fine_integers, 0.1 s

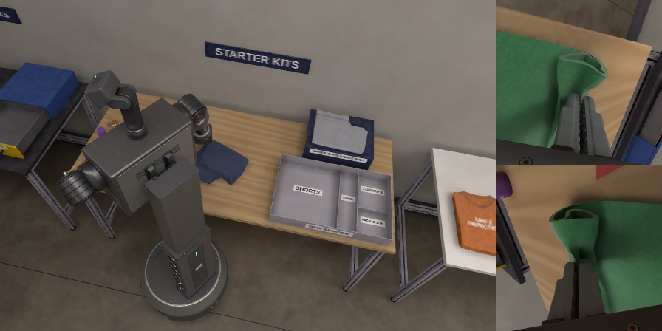R 527 -127 36, 64 39 -67, -57 -34 -74, 3. L 441 19 36, 63 38 -67, 58 35 74, 4. Base. Camera -761 376 1681, 36 -46 -81, -74 -67 5
52698,-12675,3646,-20529,11609,-5120,331,44094,1896,3591,12557,22289,9866,364,0,0,0

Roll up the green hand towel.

52119,-13009,3125,-20536,11613,-5135,0,43468,1527,3238,12563,22277,9862,131,-5,0,-2
